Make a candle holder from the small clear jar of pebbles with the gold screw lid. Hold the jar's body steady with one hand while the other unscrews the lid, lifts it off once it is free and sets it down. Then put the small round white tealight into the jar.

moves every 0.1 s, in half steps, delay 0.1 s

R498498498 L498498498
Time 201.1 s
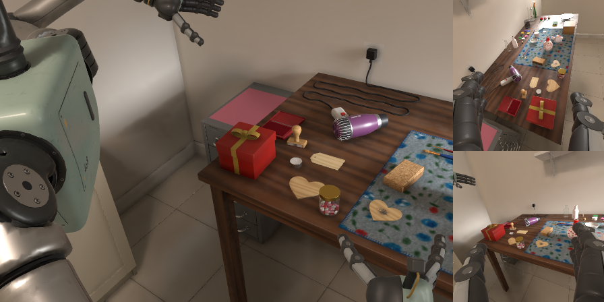C536 R553648376518507598598508482126t500425645i523574647m500574647r477574647e464637297 L477603542584551484469524408126t500576645i523426647m500426647r477426647e347594536

Ri500503499r500503499
Ri500511495r500511495
Ri500517491r500517491
Ri500521487r500521487
Ri500517489r500517489
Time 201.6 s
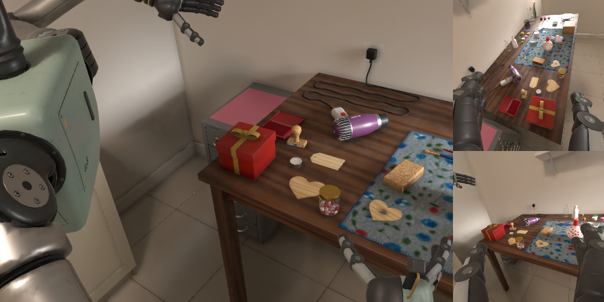C536 R553648376518507598598508482126t500425645i523586641m500574647r477586641e464637297 L477603542584551484469524408126t500576645i523426647m500426647r477426647e347593536

Ri500512492r500512492
Ri500508494r500508494
hold
hold
R495504511t500504500m500496500 L507510487512506501500t500496500i500504500m500504500r500504500
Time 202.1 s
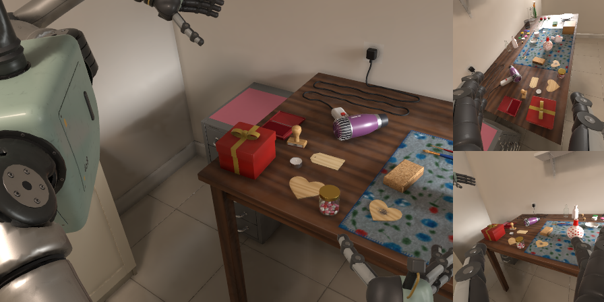C536 R553648376518507598598508482126t500424645i523602630m500574647r477602630e464637297 L477603542584551484469524408126t500576645i523426647m500426647r477426647e347593536

R491512527500502500500t500507500m500493500 L522528469528518501500t500492500i500508500m500508500r500508500
R487522544498504500500t500510500m500490500 L537544453544530501500t500490500i500510500m500510500r500510500
R484528554496506498500t500511500m500490500 L546552446559538501500t500489500i500510500m500510500r500510500
R481532561496508498500t500509500m500490500 L547554442566544500500t500491500i500510500m500510500r500510500
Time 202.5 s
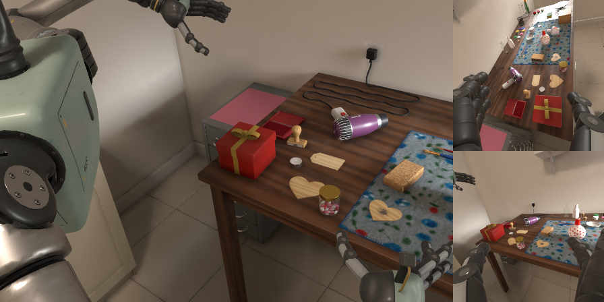C536 R552650381519508598598508480118t500431645i523603629m500566647r477603629e462641299 L482609536582555484457541419117t500569645i523434647m500434647r477434647e351591539

R482532565496508500500t500508499m500490499 L545552442569548502500t500492500i500511500m500511500r500511500e572480546
R480534567496508500500t500506499m500489499 L540548447567552502500t500494500i500511500m500511500r500511500e582488543
R480534569496508498500t500506500m500489500 L540546449565554504500t500494500i500511500m500511500r500511500e590488544
R480534567496510498500t500507500m500495500 L538546451563554505500t500494500i500504500m500504500r500504500e595492539
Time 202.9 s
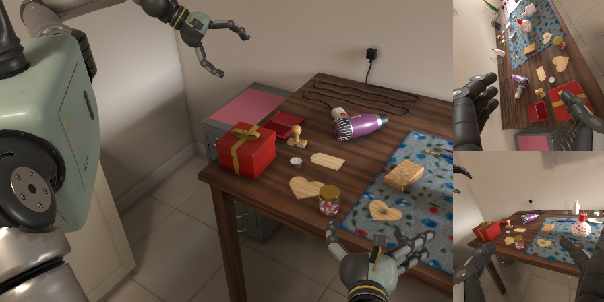C536 R548658396524511596596507475095t500441645i523603629m500554646r477603629e457649304 L492621524576564486436570468095t500559646i523446647m500446647r477446647e366587549

R480534567496510500500t500508500m500496500 L536544451563556503500t500493499i500504500m500504500r500504500e599502532
R482532565496510500500t500509500 L535540456561558503500t500491499i500503500m500503500r500503500
R480532567494510499500t500501500i500499500m500491500r500499500 L535538456559560505500t500499500i500502500m500502500r500502500
R480534567494510499500t500510500i500497503m500476498r500497503 L535538456557560505500t500490500i500508500m500508500r500508500
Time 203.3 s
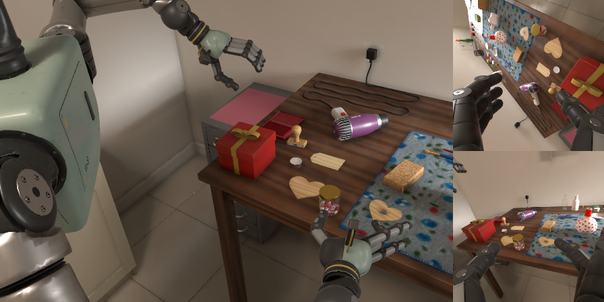C536 R544666411531514594594506468081t500448645i523603629m500547646r477603629e453657311 L501631514568572488433568531082t500552645i523453647m500453647r477453647e387586556

R480534567496510498500t500499499i500500499m500501500r500500499 L535538456555562505500t500499500i500502500m500502500r500502500
R480534567496512498500t500502499m500507500 L535540456553564506500t500496500
R482532565494512501500t500502500m500510501 L533540456551566508500t500492500i500503500m500503500r500503500
R482534565494510501500t500501500i500502499m500506500r500502499 L533538456549568508500t500499500i500498500m500498500r500498500
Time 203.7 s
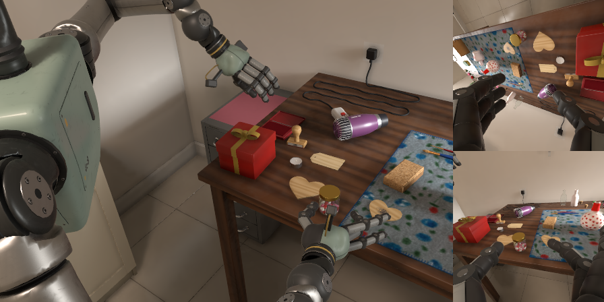C536 R540673426539517591592504460072t500451645i523601630m500540647r477601630e448664320 L509640505559580490458541581074t500548645i523457647m500457647r477457647e410589557

R482536567494508499500i500500501r500500501 L535538456549570506500
R484540564496510498500i500500501m500502500r500500501 L535538456545570507500e597508470
R485542562496510500500e490518550 L535540456543570509500i500499500m500499500r500499500e593490467
R489544560496508500500 L535538454541572509500e590478463
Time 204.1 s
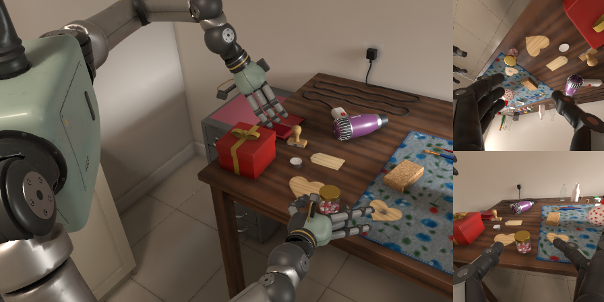C536 R537682440545521587588502453076t500453645i523603629m500546647r477603629e444670331 L517650496549587492506505600073t500546645i523455647m500455647r477455647e432592553

R497546557496508498500i500501499r500501499 L537538453539574509500e584468458
R502552548496506498500 L537542455537574510500e583480452
R509550537498504500500 L539542455535576510500e578490448
R511546527 L539548453533578510500
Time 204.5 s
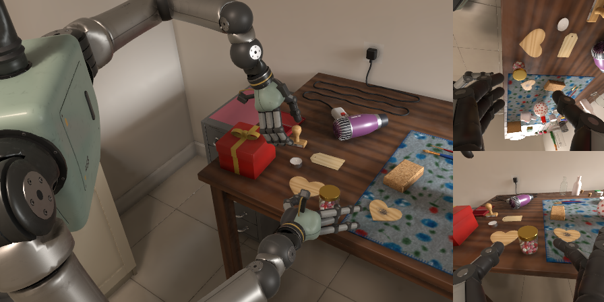C536 R537694454550524583586500448076t500453645i523601630m500546647r477601630e444672344 L527660485537593496564478574074t500546645i523455647m500455647r477455647e455587541

R511542521 L541550453531578510500
R510534515 L539556455527576511500
R508530513 L542560461524576511500
R503518510 L539564473522572512500
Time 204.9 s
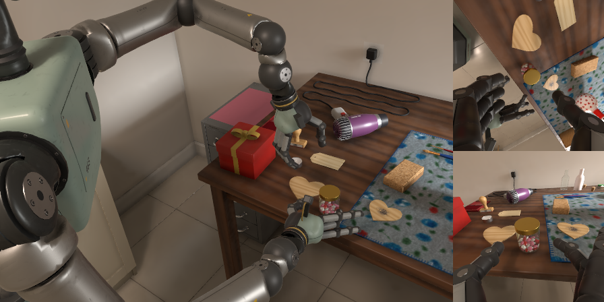C536 R539703459550524583585500448076t500453645i523601630m500546647r477601630e446672350 L536673476527596498595474520074t500546645i523455647m500455647r477455647e470589527

R500506502 L532566484517562510500
L527558493513552508500
L522548497509540505500e525510461
L512530499504524503500e515506474
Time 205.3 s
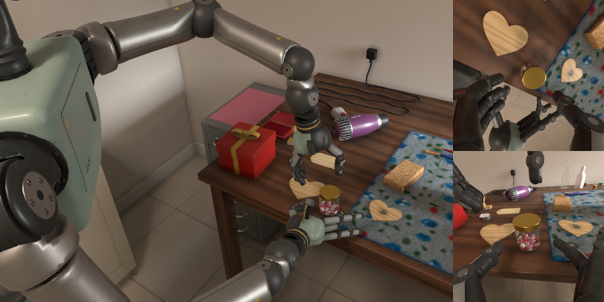C536 R540705460550524583585500448076t500453645i523601630m500546647r477601630e447672351 L544687473518598500595482475074t500546645i523455647m500455647r477455647e478592517

L504512500502510500500
hold
hold
hold
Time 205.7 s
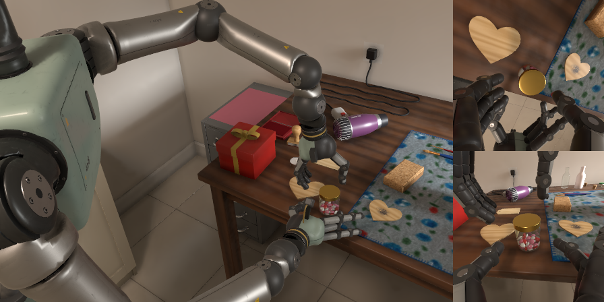C536 R540705460550524583585500448076t500453645i523601630m500546647r477601630e447671351 L545690473518598500593483467074t500546645i523455647m500455647r477455647e478593516

hold
hold
R498496498 L496496497
hold
hold
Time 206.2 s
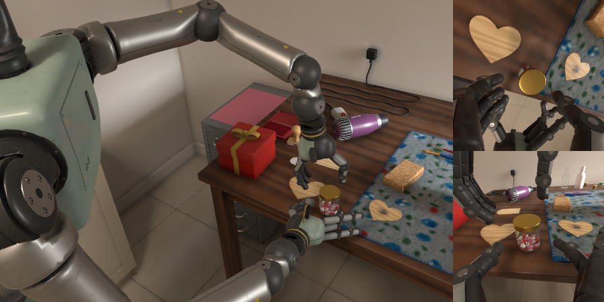C536 R540705460550524583585500448076t500453645i523601630m500546647r477601630e447671351 L545689473518598500593483467074t500546645i523455647m500455647r477455647e478593516

R500500500i500501499r500501499 L500500500500500502500
R508510515t500503500m500496500 L510510499501500510500t500497500i500504500m500504500r500504500
R516520530t500504500m500495500 L520522498500500520500i500502500m500502500r500502500
R523518538m500495500 L522530495501500522500t500487499i500507500m500507500r500507500
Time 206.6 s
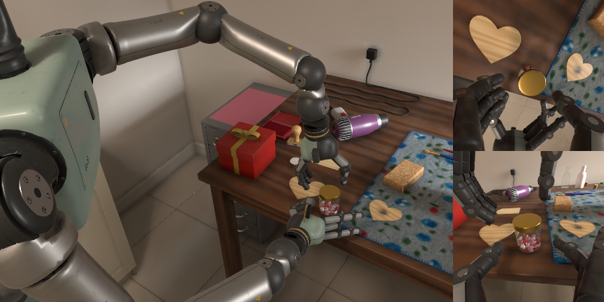C536 R542707463550524583586500448072t500454645i523601631m500543647r477601631e449671355 L547692473510600500594491467070t500545645i523457647m500457647r477457647e482594509

R522512536498502500500t500501500m500499500 L516532496500500520500t500499500i500502500m500502500r500502500
R518504530t500506500i500501499m500490499r500501499 L506530497501500512500t500495500i500504500m500504500r500504500
R511502523t500501500i500502498m500499500r500502498 L498528498500500504500t500503500i500499500m500499500r500499500
R505498511t500503500m500495500 L496516498
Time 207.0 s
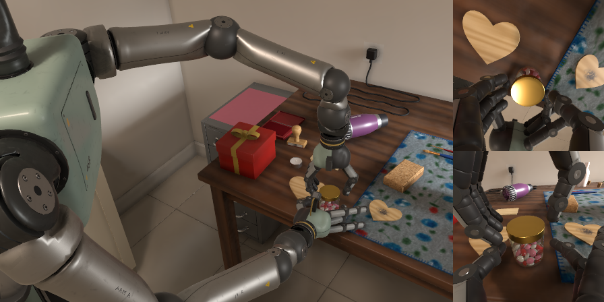C536 R546709470551524583585500448063t500457645i523600631m500538646r477600631e453669361 L549699472500600500594500467062t500540645i523460647m500460647r477460647e486598499

R500496504t500500499i500503497m500503500r500503497
Rt500501500
Rt500499500m500503500
Rt500502500i500502498m500498500r500502498 Lt500498500i500502500m500502500r500502500
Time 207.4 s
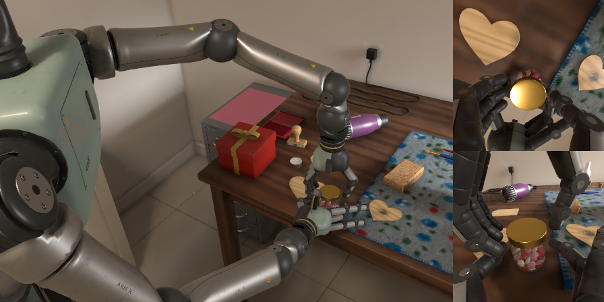C536 R546709471551524583585500447063t500458645i523600631m500539646r477600631e454668363 L549700472500600500595500467065t500542645i523459647m500459647r477459647e486599498

Rt500505500m500494500 Lt500495500i500505500m500505500r500505500
Rt500509500m500490500 Lt500491500i500509500m500509500r500509500
Rt500511500m500488500 Lt500489500i500511500m500511500r500511500
Rt500512500m500488500 Lt500488500i500512500m500512500r500512500
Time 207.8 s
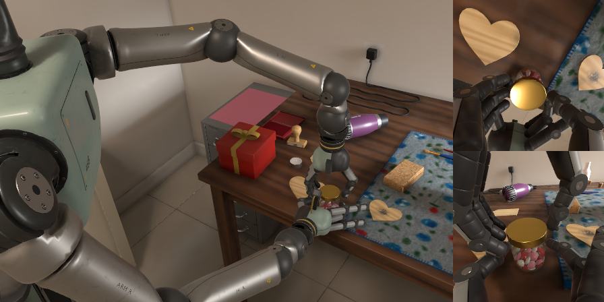C536 R546709471551525582585500447049t500465645i523600632m500532647r477600632e454668363 L549700472500600500595500467053t500536645i523467647m500465647r477467647e486599498

Rt500505500m500499500 Lt500499500i500500499m500501500r500500499
Rt500509498i500501499m500484496r500501499 Lt500490497i500502499m500507498r500502499
Rt500519494i500499501m500467487r500499501 Lt500479494i500506498m500513497r500506498
Rt500527490i500495504m500457480r500495504 L496500500500498500500t500471490i500512497m500518496r500512497
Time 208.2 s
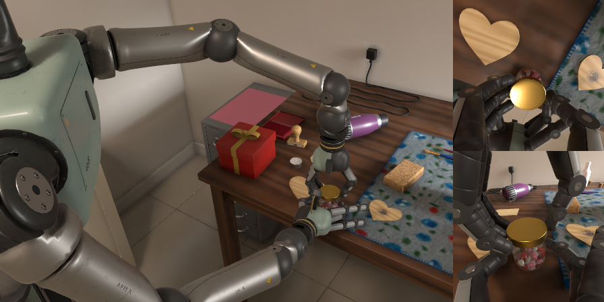C536 R546709471551524583585500447046t500467645i523599632m500531647r477599632e454668363 L549700472500600500595500467051t500534645i523471646m500465647r477471646e486599498

Rt500528490i500494505m500459481r500494505 L496498500500484500500i500511497m500520495
Rt500530490i500493505m500458481r500493505 L496498500500468500500t500471490i500513497m500523495r500513497
Rt500529490i500494504r500494504 L498498500500456500500t500472490
Rm500457480 L498498498502448500500r500512497
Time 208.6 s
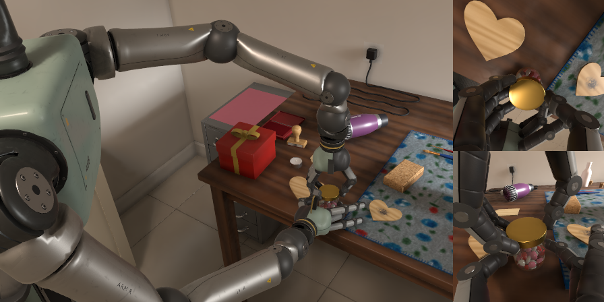C536 R546709471550525583586500448043t500468644i523592638m500529646r477592638e454668363 L549700473500600500598500482049t500532644i523473646m500465647r477474646e486600498

Ri500495503r500495503 L496498497502442500500r500511497
Ri500494503r500494503 L495498495500438500500e501506494
L495500495500434500500
Rt500526492i500495503m500456479r500495503 L495500495500438500500
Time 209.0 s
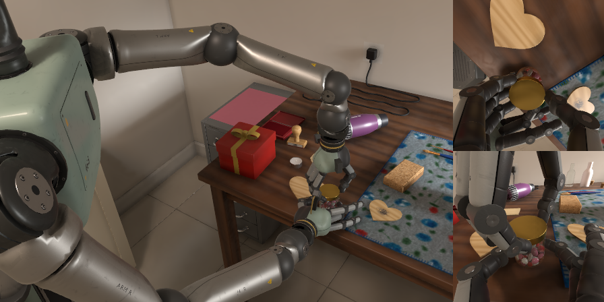C536 R546709471549524583586500449042t500470643i523586642m500530647r477586642e455668363 L549700473500600501597500524049t500532644i523474646m500465647r477474646e486602498

Ri500495503r500495503 L495500495498458500500
hold
hold
hold
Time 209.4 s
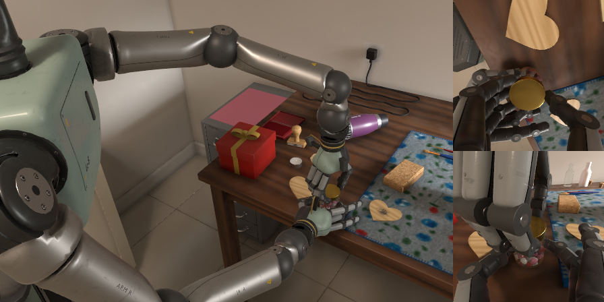C536 R546709471550525583585500448042t500469644i523580645m500529647r477580645e454668363 L550700473500600501588499547049t500532644i523473646m500465647r477475646e486603498

L493500495500454500500e507492491
L493500495500410500500e507490491
L493500495500394500500
L495500495500392500500e499506492
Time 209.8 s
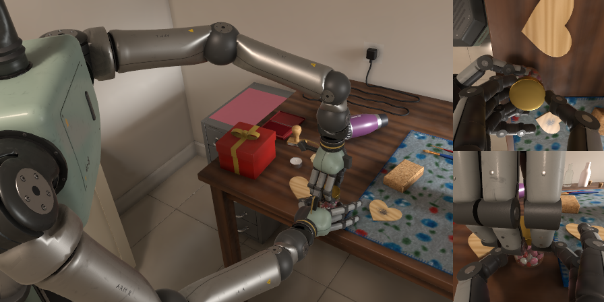C536 R546709470551524583585500448042t500469644i523580645m500529647r477580645e454668363 L549700473501600501561499579049t500532644i523474646m500465647r477475645e486601498

L495500495498390500500e503500492
L495500495500392500500e503500490
L495500495500392500500e503502492
L495500493500390500500e501504492
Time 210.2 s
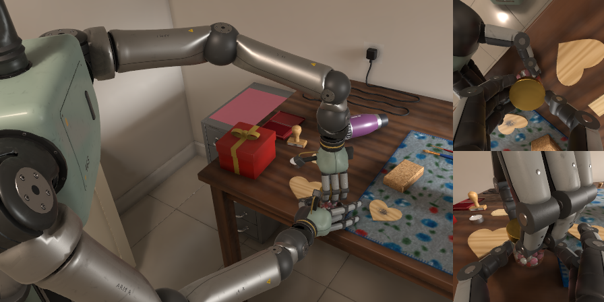C536 R546709470551525583585500448042t500469644i523580645m500529647r477580645e454668363 L549700473500600501474499597049t500532644i523474646m500465647r477475645e486602498

L495500495500390500500e501506492
L497502494500392500500e501504490
L497502494500392500500e501502490
L495500495500392500500e503504492
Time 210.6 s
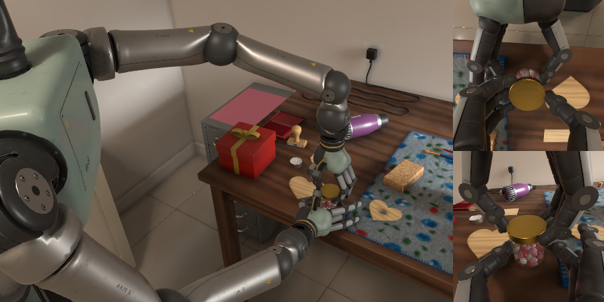C536 R546709471551525582585500447042t500469644i523580645m500529647r477580645e454668363 L549700473500600501417500556049t500532644i523474646m500465647r477475645e486602499

L495502495500390500500e505504489
L495502495500392500500
L497500494500392500500
L498500496500400500500
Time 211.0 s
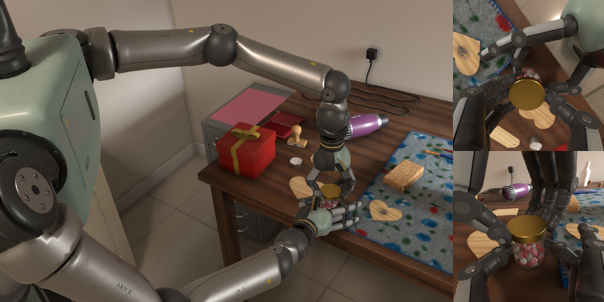C536 R546709471551525582585500447042t500469644i523580645m500529647r477580645e454668363 L549700473500600500405501468049t500532644i523473646m500465647r477475645e485604499

L496494497500438500500
L496488497500476500500
R498498500
L498494496
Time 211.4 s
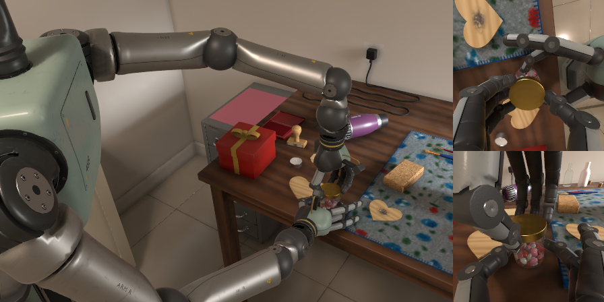C536 R546709471551525582585500447042t500469644i523580645m500529647r477580645e454668363 L549699473500600500418500443049t500532644i523473646m500465647r477475645e485605500

hold
hold
hold
hold
